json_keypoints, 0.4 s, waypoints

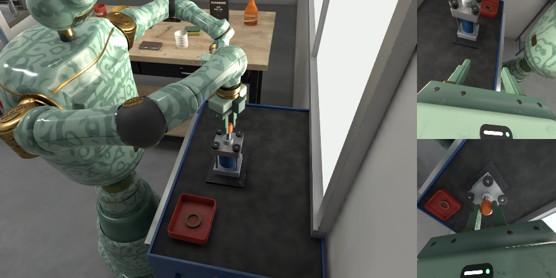R 457 4 190, 0 0 -100, 44 90 0, 25. L 363 225 152, -1 -77 -64, -100 0 1, 70. Base. Camera 575 -636 795, -19 68 -71, 97 22 -5
{"right": {"points": [457.2, 4.2, 310.2, 446.9, -16.4, 190.3, 466.8, 23.8, 190.1]}, "left": {"points": [363.9, 316.8, 229.1, 318.0, 224.9, 152.4, 408.1, 224.8, 151.5]}, "base": [0.0, 0.0, 0.000]}

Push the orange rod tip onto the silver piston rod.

{"right": {"points": [457.5, 4.4, 310.2, 441.7, -26.4, 190.4, 472.0, 33.8, 189.9]}, "left": {"points": [362.5, 317.6, 226.7, 317.0, 224.4, 151.4, 407.0, 224.5, 150.8]}, "base": [0.0, 0.1, 0.000]}
